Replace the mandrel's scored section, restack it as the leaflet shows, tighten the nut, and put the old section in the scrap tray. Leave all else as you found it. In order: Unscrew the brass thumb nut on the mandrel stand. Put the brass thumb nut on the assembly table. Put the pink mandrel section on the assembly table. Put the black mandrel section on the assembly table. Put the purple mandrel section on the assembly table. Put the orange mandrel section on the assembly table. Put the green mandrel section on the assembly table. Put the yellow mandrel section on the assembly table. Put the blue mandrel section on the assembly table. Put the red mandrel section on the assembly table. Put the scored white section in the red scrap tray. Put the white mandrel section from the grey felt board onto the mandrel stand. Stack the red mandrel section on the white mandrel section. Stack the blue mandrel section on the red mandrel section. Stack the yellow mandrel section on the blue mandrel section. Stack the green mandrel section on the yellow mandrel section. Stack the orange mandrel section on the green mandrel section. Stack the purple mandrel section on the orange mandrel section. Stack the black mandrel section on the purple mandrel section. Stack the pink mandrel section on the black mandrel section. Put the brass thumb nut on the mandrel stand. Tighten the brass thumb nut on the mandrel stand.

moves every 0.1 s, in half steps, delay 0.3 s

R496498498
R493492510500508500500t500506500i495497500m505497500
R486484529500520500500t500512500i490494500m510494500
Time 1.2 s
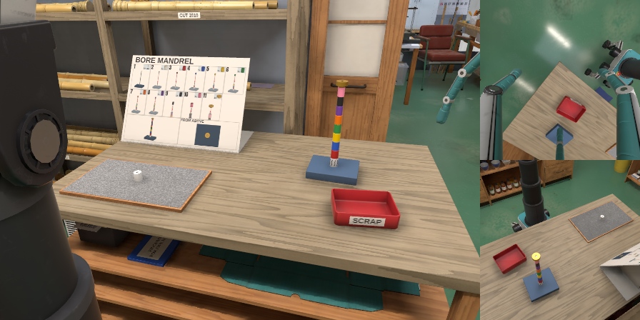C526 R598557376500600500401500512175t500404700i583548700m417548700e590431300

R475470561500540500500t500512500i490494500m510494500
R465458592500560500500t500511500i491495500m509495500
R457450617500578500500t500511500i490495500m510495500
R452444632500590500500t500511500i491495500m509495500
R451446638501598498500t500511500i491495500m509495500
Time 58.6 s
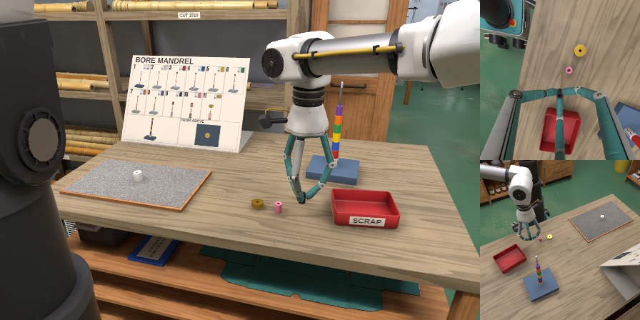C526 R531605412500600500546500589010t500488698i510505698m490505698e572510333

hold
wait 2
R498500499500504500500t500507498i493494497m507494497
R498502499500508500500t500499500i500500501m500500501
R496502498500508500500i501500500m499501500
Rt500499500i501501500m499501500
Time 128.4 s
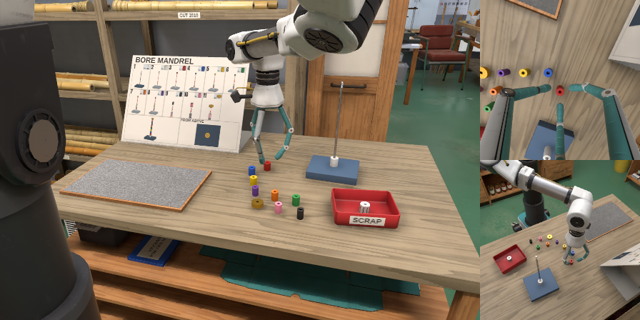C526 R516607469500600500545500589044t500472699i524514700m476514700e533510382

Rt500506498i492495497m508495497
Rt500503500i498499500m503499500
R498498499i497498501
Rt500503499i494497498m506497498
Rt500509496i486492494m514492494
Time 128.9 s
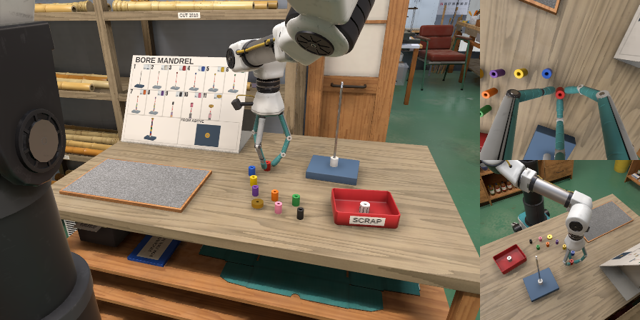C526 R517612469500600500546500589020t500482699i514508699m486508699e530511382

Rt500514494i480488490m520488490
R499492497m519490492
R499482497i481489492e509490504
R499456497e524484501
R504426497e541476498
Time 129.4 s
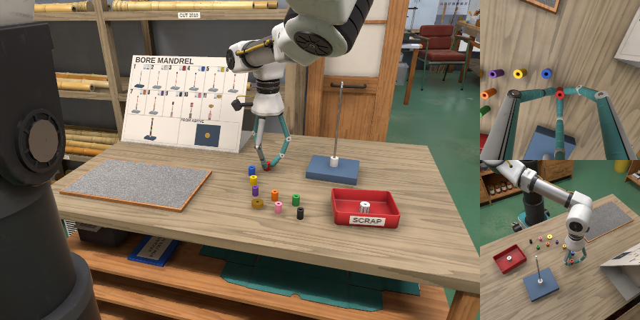C526 R517612469500600500545500589015t500485698i512507699m489506699e530511382

R518394495e560470491
R536370491e572460488
R554356489
R563352488
R571356487
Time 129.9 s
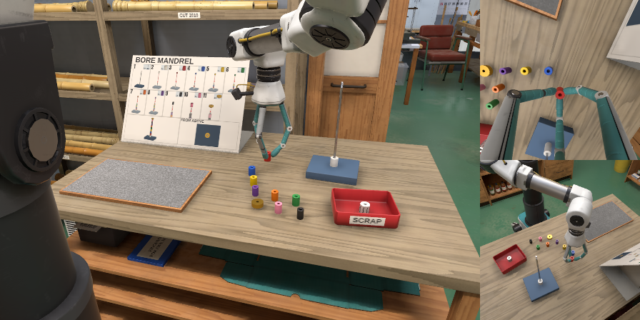C526 R517603469500600500545500589015t500485698i512507699m489506698e537508381

R571356487t500512496m519492492
R573356487
R573356487e553438492
R578362486e550434493
R585376485
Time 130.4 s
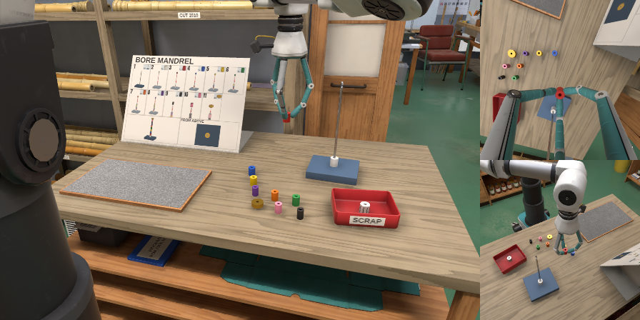C526 R531573468500600501546499589015t500486698i512507699m489506698e552498377

R596410484
R603448481
R590490484
R566516488
R534522494
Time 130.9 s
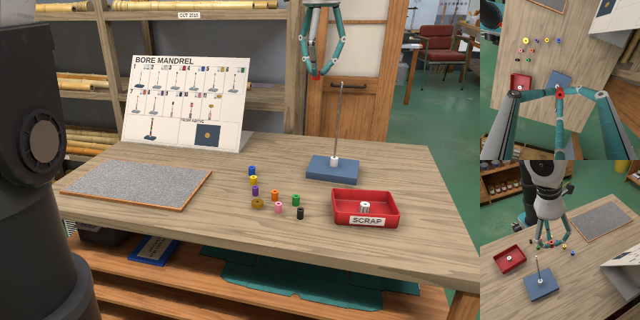C526 R548547465500600501545499589015t500486698i512507699m489506698e563486374

hold
Ri480488491m519492492
R497498496
hold
hold
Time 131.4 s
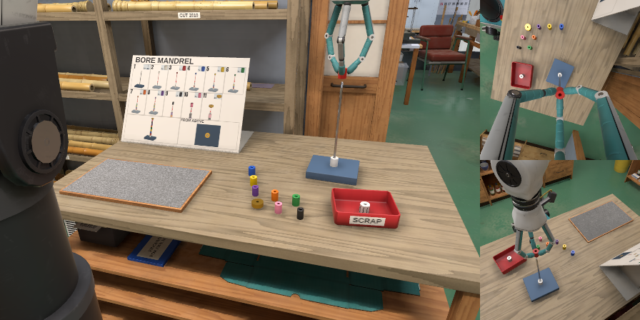C526 R561548463500600500545500589015t500486698i512507699m489506698e567485371

R497500496
R496502498
R496504498
R496506498
R497510496
R497512496
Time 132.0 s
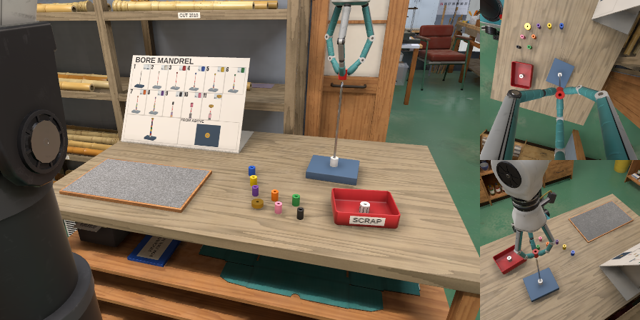C526 R561548463500600500546500589015t500485698i512507699m489506698e567485371

hold
hold
R498498499
hold
hold
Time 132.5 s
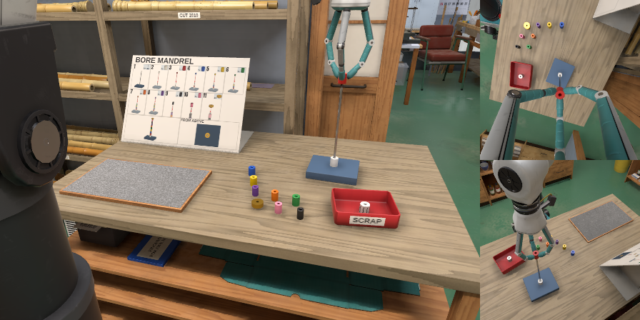C526 R561551463500600500546500589015t500486698i512507699m489506698e566486371

Ri480489491m520493492
R495514496505500498500
R495546493512500493500
R494586490524500487500
R494616488533500483500
R493632488538500481500e521560419
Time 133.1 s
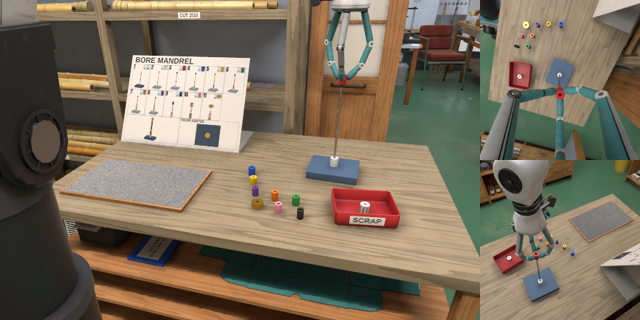C526 R561552463501600501546499589015t500486698i513507699m489507698e566486371

R493638488541500480500
R492632489535498483500
R493622492t500511497m519492492
R495604496
R496592498
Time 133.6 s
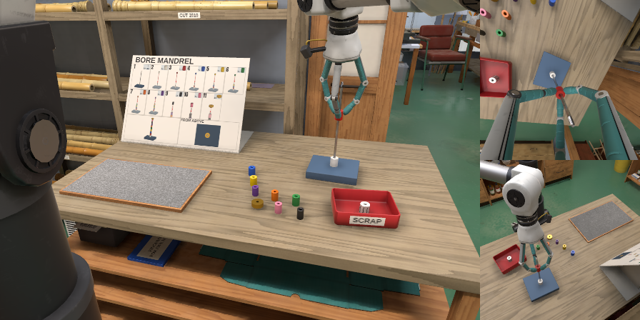C526 R562577463513596524544473586015t500486697i513507699m490507698e570497357

R496574498503500499500
R496556498t500509498i478489490m519491492
R496534498
hold
R496508498
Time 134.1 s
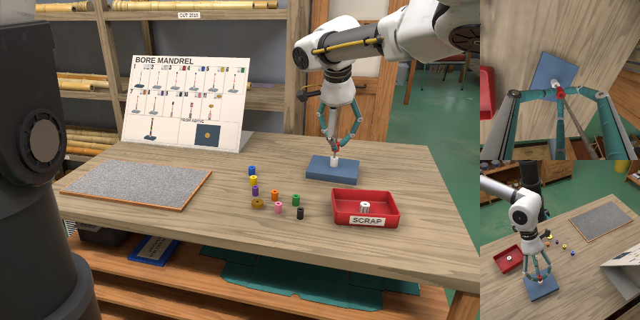C526 R561597463515594530543466584015t500487697i513508699m490508699e566507353

hold
hold
hold
R498500499502504501500t500504499i489494496m510495496
R498502499501508503500t500499500i500499500m501500500
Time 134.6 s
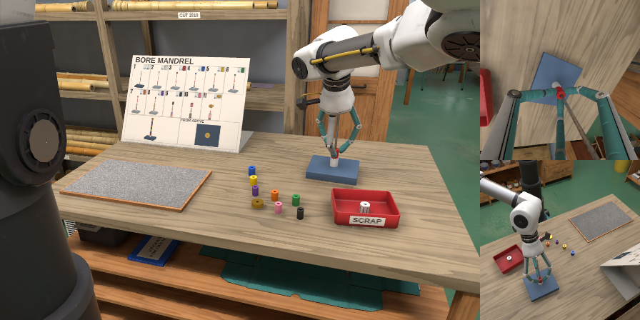C526 R561601462515594530543466584015t500486697i513508699m489507699e565509353

R498502499501508503500i501500500m499500500
R496496498t500498500i501501500m499501500
R492474489501498498500t500498500i501501500m499501500e517486493
R486454473500494496500t500497500i502501500m498501500
R469450440500492496500t500491501i508504500m490505500
R449464409t500491502i508504500m488506500
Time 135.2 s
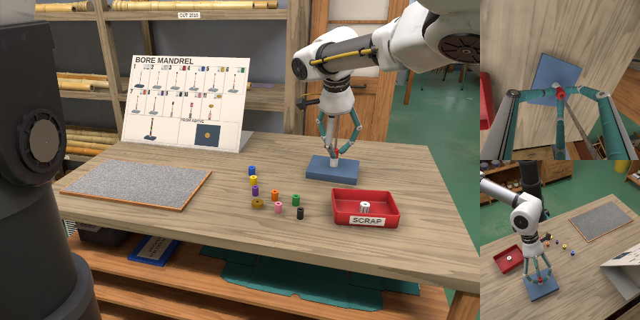C526 R561601463515594530546466582020t500485697i515509699m487509699e564509353

R427480394495498502500t500493502i506503500m491504500
R407488404491500505500m498501500
R386500456481500511500i501500500m501499500
R366512511473500514500t500499500e440530578
R357520557465500517500e405532627
